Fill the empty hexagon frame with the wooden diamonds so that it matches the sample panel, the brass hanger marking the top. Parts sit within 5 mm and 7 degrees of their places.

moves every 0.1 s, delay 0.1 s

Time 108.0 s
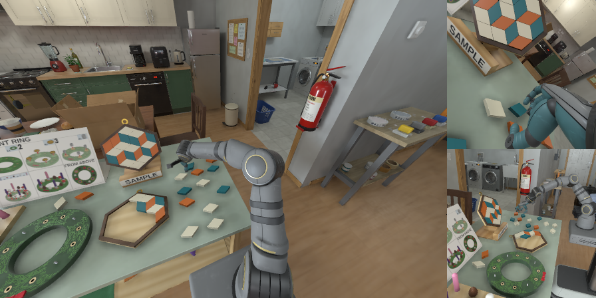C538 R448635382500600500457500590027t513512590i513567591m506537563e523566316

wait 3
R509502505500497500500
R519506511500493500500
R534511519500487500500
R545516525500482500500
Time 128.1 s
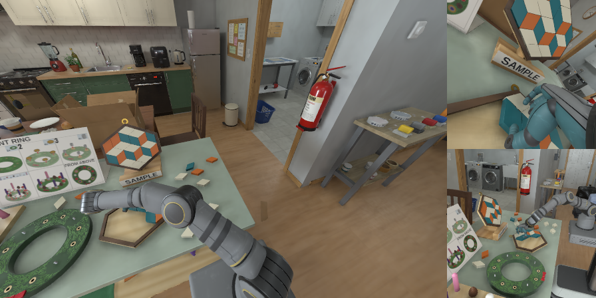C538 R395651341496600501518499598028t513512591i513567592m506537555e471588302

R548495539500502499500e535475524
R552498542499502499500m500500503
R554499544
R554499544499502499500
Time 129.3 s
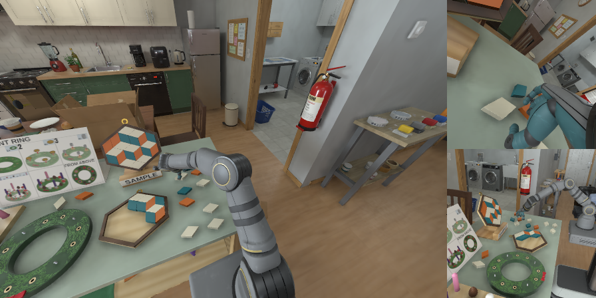C538 R447648383499600500525500597027t513512591i513567592m506536562e503571316

R540507532
R530514524500501499500
R518517514
R509517507
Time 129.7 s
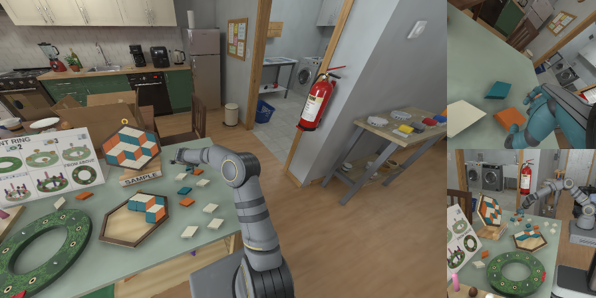C538 R459650394500600500526500597027t513512591i513567592m506536563e509572319

R503511502
hold
R500501500
hold
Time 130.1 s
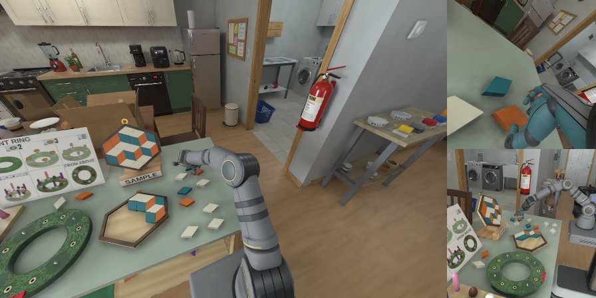C538 R461654395500600500526500596027t513512591i513567592m506536563e509574321

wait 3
R500500499
R499501498500501500500
R499503497
R499505498
R500506499
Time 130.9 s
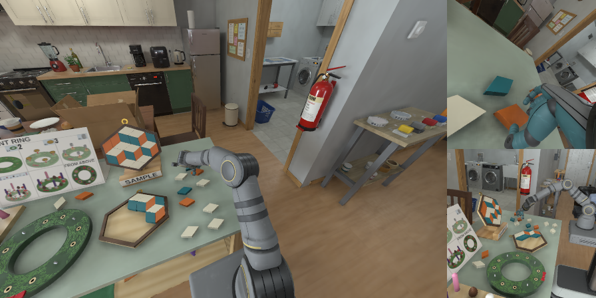C538 R460655394500600500527500596027t513512591i513567592m506536563e509574321

R500507500
hold
hold
hold
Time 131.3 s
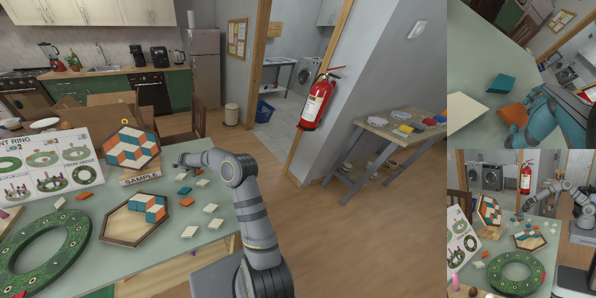C538 R460657394500600500527500596027t513512591i513567592m506536563e508575321

hold
Rt500505500i500495500
hold
Ri501495500
Ri501494500
Rt500499500i501497500
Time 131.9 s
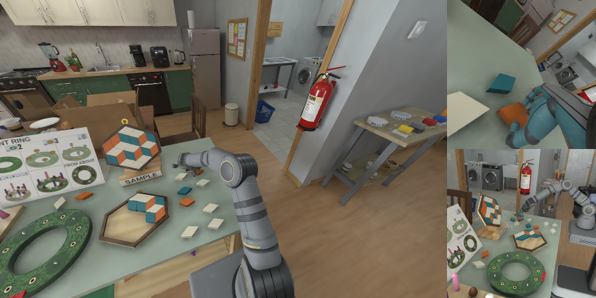C538 R460657394500600500527500596021t513516591i513563592m506536563e508575321

Ri500498499m500500499
Rt500502499i500497498m500500497
hold
R501494500t500505499i500495499m500500497
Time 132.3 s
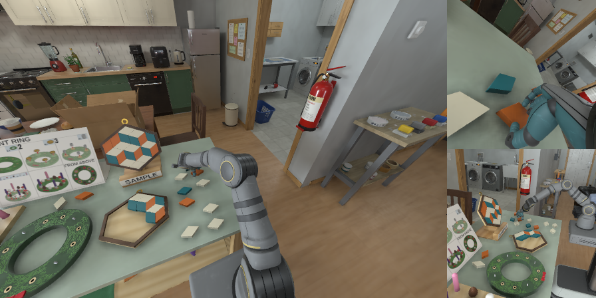C538 R460657394500600500527500596021t513515591i514561592m506537561e508575321

R501484500i501495499m500500497
R494474496500497501500
R483467487500492501500m500500497
R469471476500486501500
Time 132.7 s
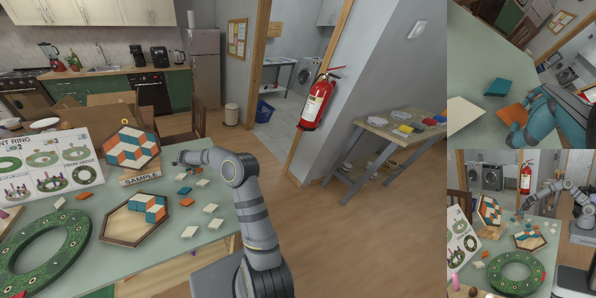C538 R459652393500600500526500597021t514515591i514561592m506537558e509573320

R457481466500481500500e497489489
R450492461499478500500m500501498
R447498459499476501500
R446499458499476501500
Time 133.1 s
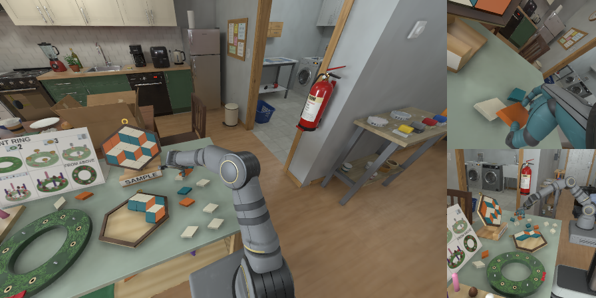C538 R445646382500600500504500600021t514516591i514561592m506537555e508569316

R446499458500476501500
R446499458500476501500
R447500459500476501500e486506500
R447499459499476502500e485509502
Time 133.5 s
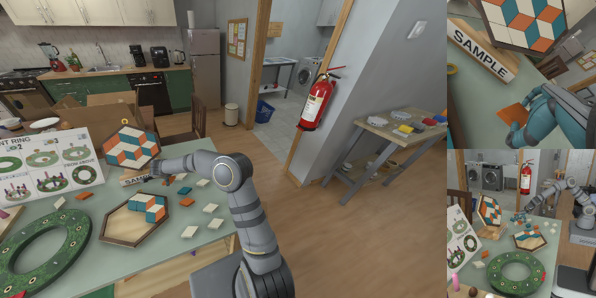C538 R427645368499600499476500597021t514516591i514561592m506538554e503568314

R446500458499476502500e483511502
R446499458500476502500e480512501
R446499458500476501500e478515500
R448499460500477501500e477517500
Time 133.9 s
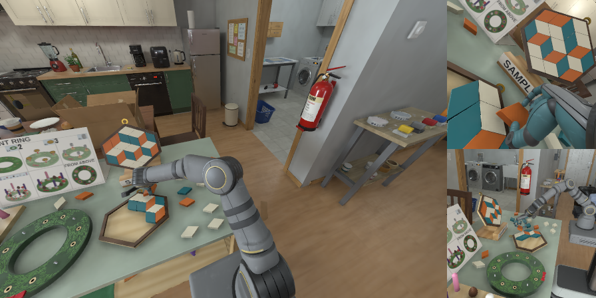C538 R411646356498600498453500588021t514516591i514561592m506538554e498572314

R450499461500478501500e476519499
R455500465500480502500
R461500469500482502500
R471503477500487502500
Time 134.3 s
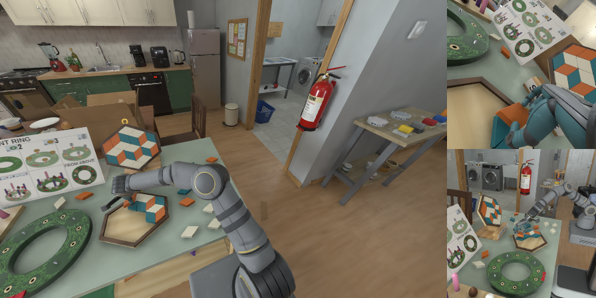C538 R392646341498600498430500571021t514516591i514561592m506538554e490578314

R482507486500491501500
R491509493
hold
hold
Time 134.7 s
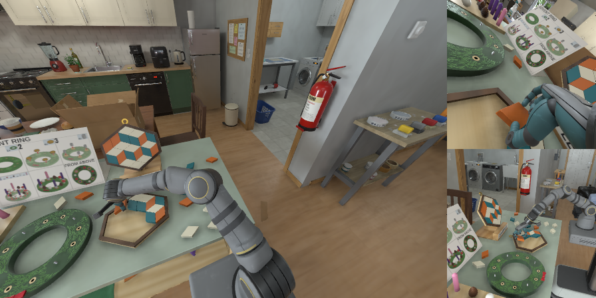C538 R386648336497600498423499564021t514516591i514561592m506538554e485582314

hold
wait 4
R501504500500501500500
R500508500500503500500
R500512501
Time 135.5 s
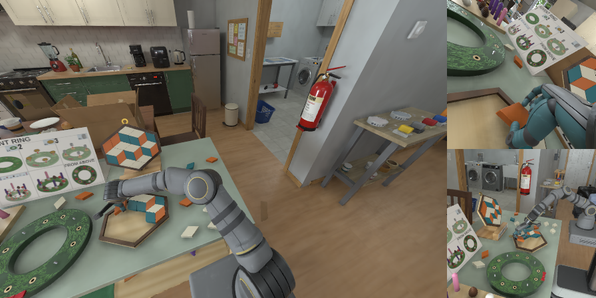C538 R385649336497600498423499564021t514516591i514561592m506538554e484582313

R500512502
R501510503
R502507504t501504499
R502503504
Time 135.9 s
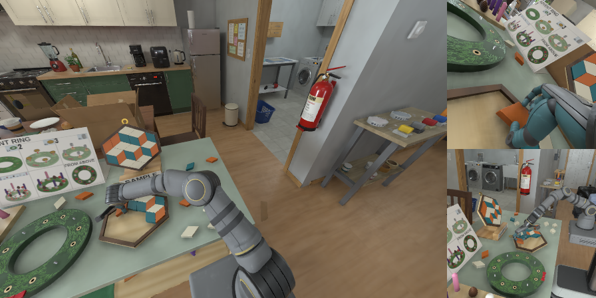C538 R385653336497600498425499566021t514516591i514561592m506538554e483584313

R502501504
hold
hold
hold
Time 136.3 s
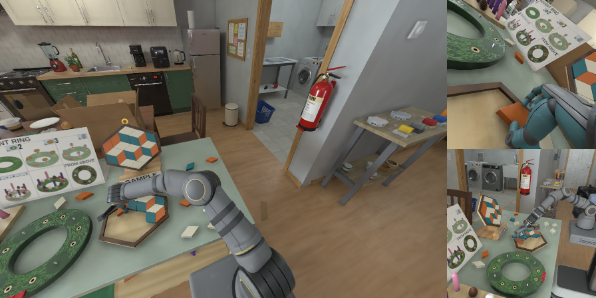C538 R385654337497600498425499566021t514515591i514561592m506538554e483584314

Rt500503499i500496499
Rt500501500i500499500
Rt500499500i500501500
Rt500498500
Rt500497500i500503500
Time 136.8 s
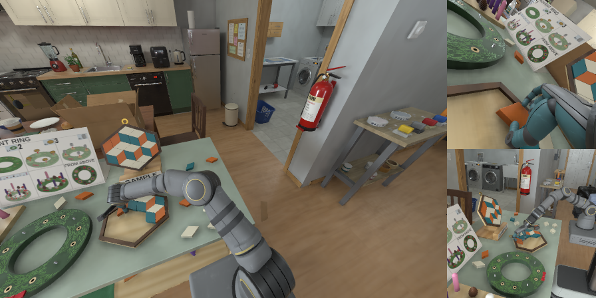C538 R385654337497600498425499566022t514515591i514561592m506538554e483584314

R501497501t499496500i499505500m500499502
R502489502t499498500m500499505
R506481506500499499500i499503499m500499506
R519480517500498499500m500500505
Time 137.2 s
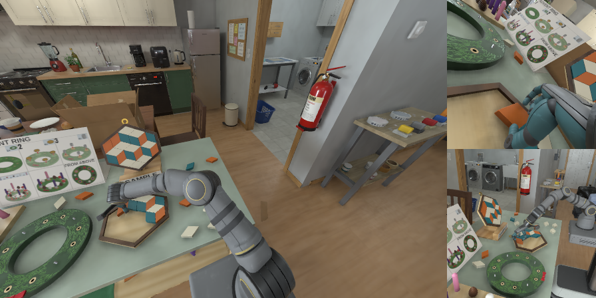C538 R385652338497600498425499566027t513512591i513566592m506536558e483584314

R534486530500497499500t500500499m500500503e531488516
R545493540500496500500e540489520
R550497545500496500500m500500501e543492521
R551499546501495499500e542495518
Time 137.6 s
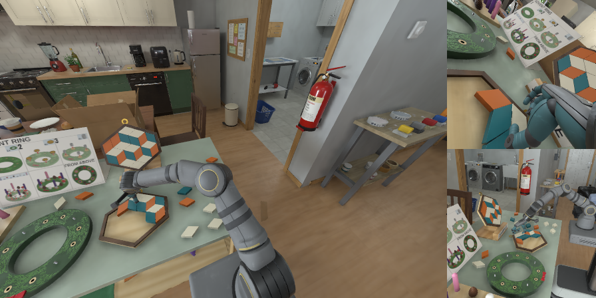C538 R396648347498600498422500563027t513512590i513567591m506536561e492580318

R552499546501495499500e542498517
R552499546501495499500e541502516
R551499546500496499500e540506515
R551500546500496499500e539510515
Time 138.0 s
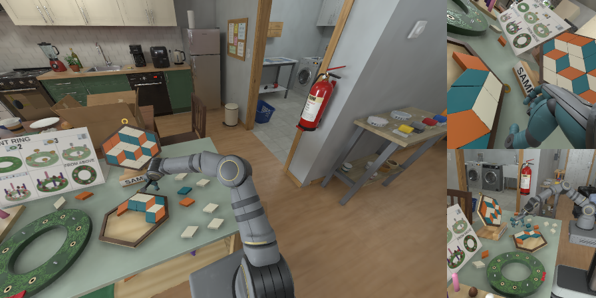C538 R413647363499600499419499559027t514512590i513567591m506536562e506579323

R550500546500496499500e537513514
R549500544501496499500e535515512
R546501541501496499500
R538507533
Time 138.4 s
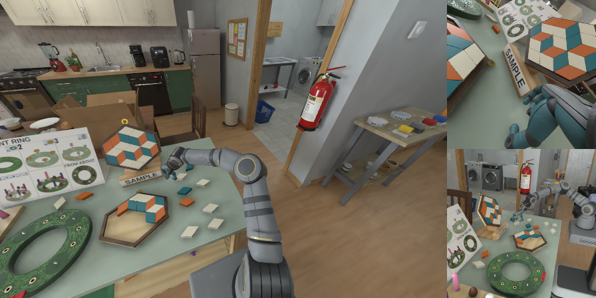C538 R430648378500600499416500555027t514512590i513567591m506536562e519583328

R528513525500497500500
R516517514500498500500
R508517507
R503512502
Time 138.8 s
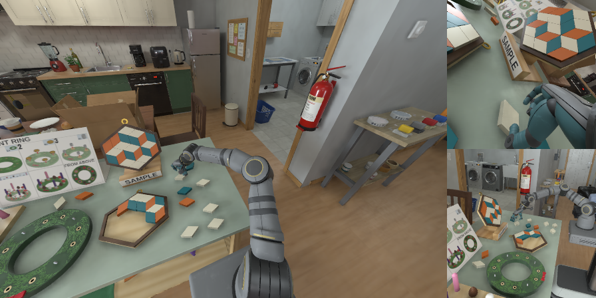C538 R439652386500600500415500552027t513512590i513567591m506536562e525588331

hold
hold
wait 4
R500502499
R499506498
